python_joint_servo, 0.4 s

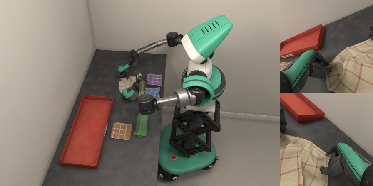R joints 70 46 -78 87 72 -45 19, 577 -138 870, -9 15 -98, 90 43 -1, 26, tips 14 19 124, 15 75 125, 7 44 74, -10 41 66, -21 39 60. L joints 92 29 -110 107 42 -76 122, 499 47 865, 6 -16 -99, -89 -46 2, 0, tips 15 -38 124, 16 -56 125, 6 -44 73, -10 -40 65, -22 -39 59. Torso joints 278. Base. Camera 150 1208 2229, 15 -66 -74, -98 -21 0
right.servo_j([1.230, 0.811, -1.370, 1.524, 1.257, -0.791, 0.331])
right.gripper.move(0.026)
right.move_thumb(0.014, 0.019, 0.124)
right.move_index(0.015, 0.075, 0.125)
right.move_middle(0.007, 0.044, 0.074)
right.move_ring(-0.010, 0.041, 0.066)
right.move_little(-0.021, 0.039, 0.060)
left.servo_j([1.606, 0.512, -1.927, 1.861, 0.739, -1.329, 2.123])
left.gripper.move(0.000)
left.move_thumb(0.015, -0.038, 0.124)
left.move_index(0.016, -0.056, 0.125)
left.move_middle(0.006, -0.044, 0.073)
left.move_ring(-0.010, -0.040, 0.065)
left.move_little(-0.022, -0.039, 0.059)
torso.move(0.278)
base.move(0.000, 0.000, 0.000)

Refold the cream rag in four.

right.servo_j([1.219, 0.800, -1.372, 1.504, 1.256, -0.778, 0.321])
right.move_thumb(0.015, 0.018, 0.124)
left.servo_j([1.603, 0.509, -1.929, 1.856, 0.739, -1.326, 2.122])
left.move_thumb(0.015, -0.037, 0.124)
left.move_index(0.015, -0.057, 0.125)
left.move_little(-0.021, -0.039, 0.059)
